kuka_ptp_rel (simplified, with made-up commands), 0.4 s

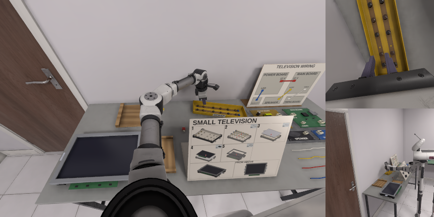R joints 5 87 91 60 -99 -68 55, 776 -457 68, -3 -37 -93, -89 43 -15, 28. Torso joints 635. Base. Camera 248 -20 628, 68 -18 -72, -25 -97 0

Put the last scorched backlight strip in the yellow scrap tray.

PTP_REL {A1 -10.96, A2 3.40, A3 -2.19, A4 15.78, A5 -2.22, A6 -3.62, A7 0.42}
GRIP(76.0)
SET_torso({t1 3.0})
